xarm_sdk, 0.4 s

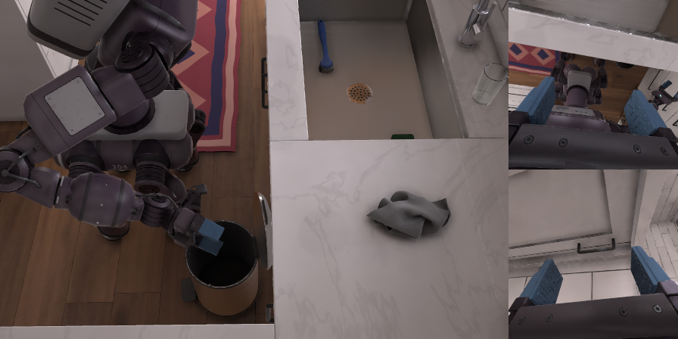R 367 -568 802, 89 -44 -12, 9 -9 99, 94. L 553 -41 1189, 0 0 -100, 0 -100 0, 94. Camera 473 -1083 1971, -1 52 -85, 100 -1 -1
right.set_servo_cartesian([367.4, -567.7, 801.8, 96.7, -2.2, 63.8])
right.set_gripper_position(846)
left.set_servo_cartesian([552.6, -41.0, 1189.2, 180.0, 0.0, 0.0])
left.set_gripper_position(850)

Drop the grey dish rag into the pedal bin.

right.set_servo_cartesian([386.0, -621.3, 884.2, 97.0, -14.4, 51.1])
left.set_servo_cartesian([553.0, -41.0, 1188.9, 180.0, 0.0, 0.0])
